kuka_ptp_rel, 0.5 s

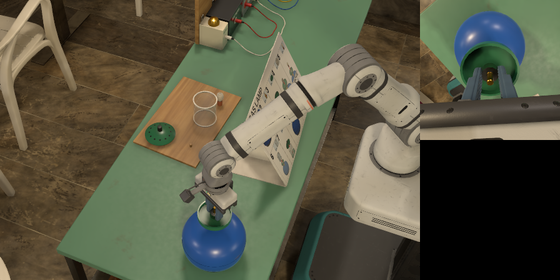R joints -46 38 82 0 60 164, 485 442 202, 0 0 -100, 88 -47 1, 24. Torso joints 493. Base. Camera 227 1174 1414, 23 -60 -76, -93 -37 1

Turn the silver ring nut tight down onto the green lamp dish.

PTP_REL {A1 0.01, A2 -0.04, A3 -0.05, A4 0.00, A5 0.09, A6 -6.42}
GRIP(36.1)
